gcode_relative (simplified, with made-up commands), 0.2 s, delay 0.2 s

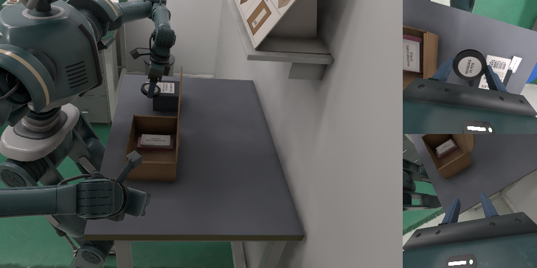R 367 -299 992, 7 67 -74, 99 -10 0, 46. L 235 240 944, -23 0 -97, -21 98 5, 72. Base. Camera 566 -784 1605, -10 77 -63, 98 19 8

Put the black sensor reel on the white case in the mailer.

T2 G91 G1 X15.5 Y-52.1 Z0.1 A-1.0 B-7.2 C0.1 S69.0
